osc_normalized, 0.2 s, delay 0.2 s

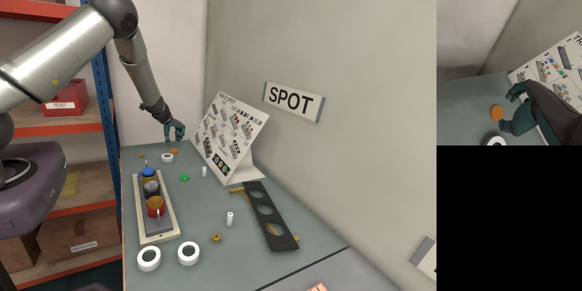R 509 404 63, 2 1 -100, 82 57 3, 46, tips 15 16 125, 23 77 125, 7 77 125, -10 40 66, -21 39 59. Base. Camera 320 -479 472, 40 81 -43, 91 -40 7

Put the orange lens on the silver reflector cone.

[-0.003, 0.006, -0.114, 0.000, 0.000, 0.000, 0.04, 0.000, 0.000, 0.000, 0.000, 0.000, 0.000, 0.000, 0.000, 0.000, 0.000, 0.000, 0.000, 0.000, 0.000, 0.000, 0.000, 0.000, 0.000]
